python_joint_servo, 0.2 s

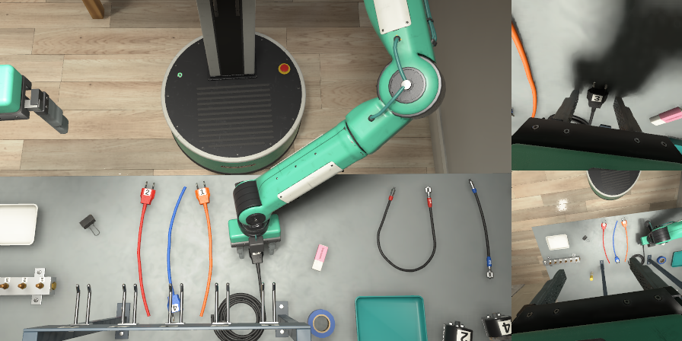R joints 136 47 -113 98 -59 98 -133, 544 -277 553, 0 0 -100, 0 100 0, 110. L joints 79 11 -119 75 -121 52 -93, 678 37 21, 38 2 -92, -6 100 0, 60. Torso joints 746. Camera 777 19 1112, -26 3 -96, 7 100 1
right.servo_j([2.365, 0.823, -1.975, 1.715, -1.032, 1.703, -2.321])
right.gripper.move(0.110)
left.servo_j([1.375, 0.197, -2.083, 1.303, -2.105, 0.911, -1.625])
left.gripper.move(0.060)
torso.move(0.746)

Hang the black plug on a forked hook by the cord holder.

left.servo_j([1.366, 0.194, -2.086, 1.293, -2.111, 0.904, -1.624])
